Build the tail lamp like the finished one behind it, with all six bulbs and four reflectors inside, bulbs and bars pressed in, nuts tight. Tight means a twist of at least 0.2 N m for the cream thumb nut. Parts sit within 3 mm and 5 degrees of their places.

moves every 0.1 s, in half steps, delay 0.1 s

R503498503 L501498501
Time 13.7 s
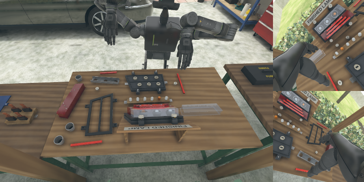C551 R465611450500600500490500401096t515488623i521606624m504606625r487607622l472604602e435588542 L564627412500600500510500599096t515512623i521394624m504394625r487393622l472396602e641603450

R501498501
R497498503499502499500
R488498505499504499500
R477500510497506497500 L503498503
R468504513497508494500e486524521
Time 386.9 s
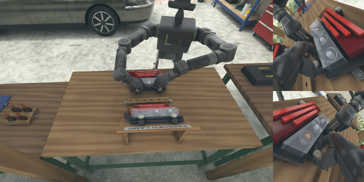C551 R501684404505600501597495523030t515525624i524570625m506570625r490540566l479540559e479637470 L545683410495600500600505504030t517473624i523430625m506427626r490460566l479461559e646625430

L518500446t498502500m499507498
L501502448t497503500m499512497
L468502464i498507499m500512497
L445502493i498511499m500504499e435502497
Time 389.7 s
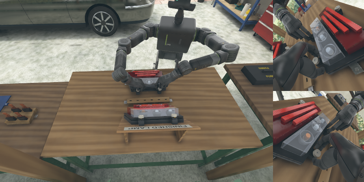C551 R502683404505600501597495523030t515525624i524570625m506570625r490540566l479540559e479637470 L544683410495600499600505505030t515476624i523436624m506427626r490460566l479461559e644625430

L452500476i500496501
L478500461i500494502m500501500
L498498448t499498500i500496501m500498501
L517500450t492494500
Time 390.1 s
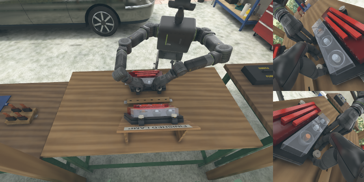C551 R502683404505600501597495523030t515525624i524570625m506570625r490540566l479540559e479637470 L538683404496600501600504505039t523485625i523432625m506432625r490460566l479461559e636628430

L547500471t490488499
L562500503t494489498e564494504
L550496531t499498499
L523494549t501501500
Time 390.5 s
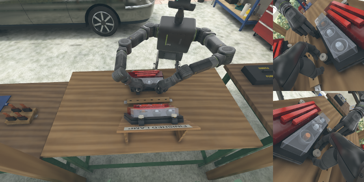C551 R502684403505600501597495523030t515525624i524570625m506570625r490540566l479540559e479637470 L546684401495600499600505505031t513473624i523422626m506431626r490460566l479461559e645627430

L507498561i501509499
L493498555i500515498
L460500536t501501500i499514498m501510497
L442500502i500503500m501512497e432506494
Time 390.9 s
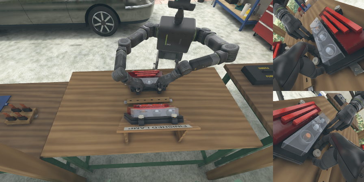C551 R502683404505600501597495523030t515525624i524570625m506570625r490540566l479540559e479637470 L544683410495600499600505505029t514475624i523435624m506427626r490460566l479461559e645625430

L452500476m500507498e441514494
L479502459i501495501m500501500e463522495
L498500448m500498500e479524498
L517500450t492495500i500498500m500497501
